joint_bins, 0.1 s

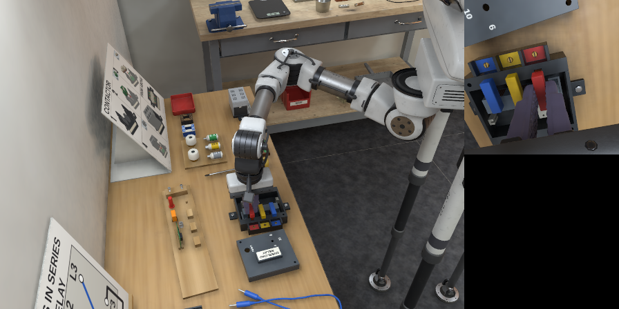R joints 27 99 -88 112 -81 89 -25, 635 230 60, 0 0 -100, 93 36 0, 11. Torso joints 589. Base. Camera 498 966 926, 17 -72 -67, -98 -18 -6

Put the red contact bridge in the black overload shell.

128 128 128 128 128 128 128 0 128 128 128 128
